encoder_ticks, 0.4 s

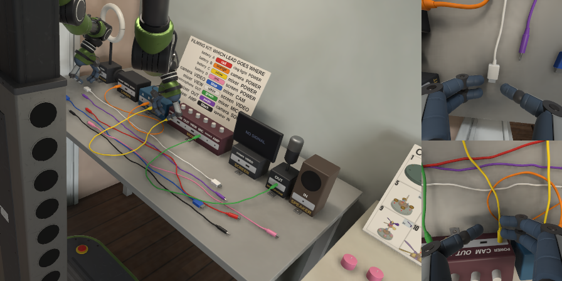R joints -42 14 64 -28 -101 -52, 417 29 64, -2 7 -100, -7 100 7, 25, tips 0 -22 129, 12 20 130, -12 20 131. L joints 35 12 59 -21 -103 -34, 370 470 28, 4 0 -100, -100 0 -4, 25, tips 0 22 129, 12 -20 130, -12 -21 130. Torso joints 816. Base. Camera -491 -863 742, 70 51 -50, 66 -73 18
1569,2202,2778,1735,901,1460,25,0,-22,129,12,20,130,-12,20,131,2451,2189,2719,1807,877,1658,25,0,22,129,12,-20,130,-12,-21,130,816,0,0,2048

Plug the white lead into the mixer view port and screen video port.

1641,2098,2912,1787,810,1565,25,0,-22,129,12,20,130,-12,21,130,2451,2191,2717,1807,878,1658,26,0,22,129,12,-21,130,-12,-21,130,816,0,0,2048
